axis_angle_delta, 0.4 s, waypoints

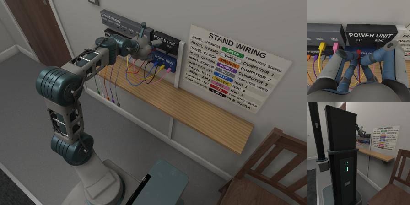R 261 -593 1048, 2 -80 -60, -72 41 -56, 9, tips 0 -13 157, 21 0 125, 0 14 160, -15 0 160. Base. Camera -220 66 1693, 35 -50 -80, -82 -58 0

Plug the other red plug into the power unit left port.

position: 0.1 -0.3 0.0; rotation: -0.57 0.58 0.59 0.1; gripper: 0.0; thumb: 0.0 0.0 0.0; index: 0.0 0.0 0.0; middle: 0.0 -0.7 -0.3; ring: 0.8 0.0 -0.3
base: 0.0 0.0 0.0
